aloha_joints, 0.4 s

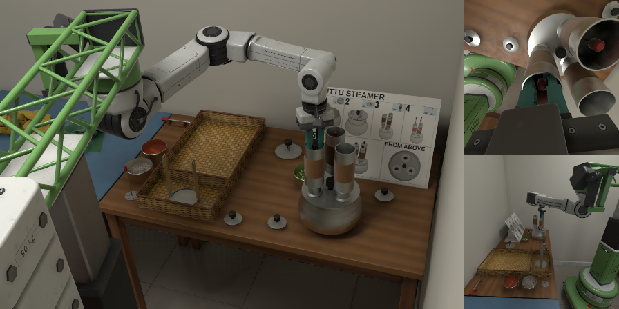R joints 26 96 95 87 -96 -85 -129, 499 -488 304, 0 0 -100, 28 -96 0, 20. Torso joints 474. Base. Camera -832 -503 1249, 79 15 -59, 13 -99 -8
[0.446, 1.678, 1.660, 1.518, -1.683, -1.486, -2.244, 0.21, 0.474, 0.000, 0.000, 0.000]

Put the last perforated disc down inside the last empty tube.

[0.444, 1.741, 1.617, 1.510, -1.744, -1.534, -2.236, 0.21, 0.475, 0.000, 0.000, 0.000]
